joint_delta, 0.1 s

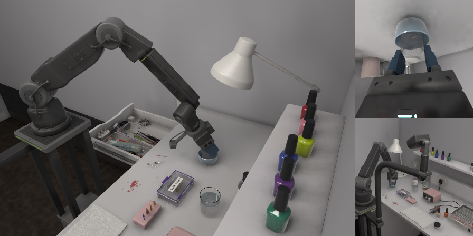R joints -31 53 89 45 13 -62, 476 279 66, 32 38 -87, -77 64 -1, 46. Camera 808 -392 670, -48 69 -54, 84 54 -5

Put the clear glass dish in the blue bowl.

R501513493521496477494
